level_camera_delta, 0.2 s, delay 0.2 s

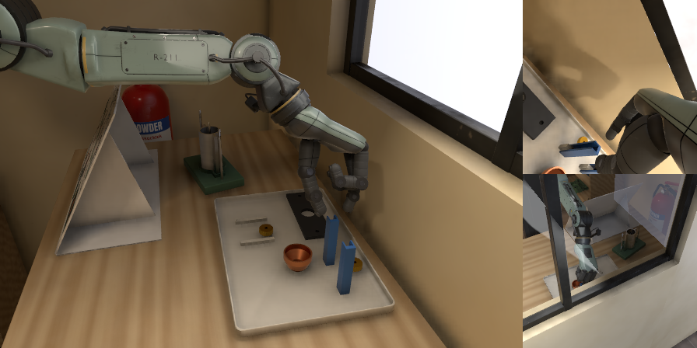R 120 360 544, 7 93 -37, 98 1 19, 15, tips 20 32 149, 20 80 150, 8 53 90, -13 48 80. Camera 1289, 0 49 87, 100 0 0

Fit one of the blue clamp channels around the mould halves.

R499502500500500499501t500499500i500500500m500500500r500500500
